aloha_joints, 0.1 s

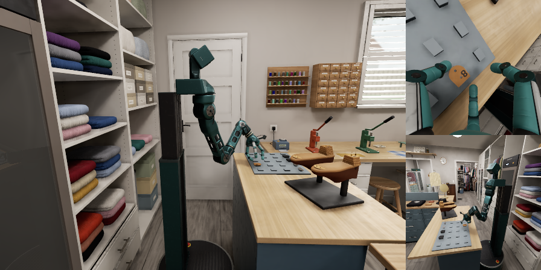R joints -44 18 123 -39 -110 162, 406 130 989, 11 -56 -82, -91 -40 15, 69, tips 0 -56 152, 40 23 152, -23 13 152. Torso joints 685. Base. Camera 161 -1211 1433, -7 98 -21, 100 7 -2
[-0.773, 0.320, 2.152, -0.676, -1.925, 2.822, 0.47, 0.000, -0.056, 0.152, 0.040, 0.023, 0.152, -0.023, 0.013, 0.152, 0.685, 0.000, 0.000, 0.000]

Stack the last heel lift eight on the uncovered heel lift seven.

[-0.771, 0.313, 2.147, -0.671, -1.915, 2.830, 0.46, 0.000, -0.056, 0.152, 0.040, 0.024, 0.152, -0.022, 0.013, 0.152, 0.685, 0.000, 0.000, 0.000]
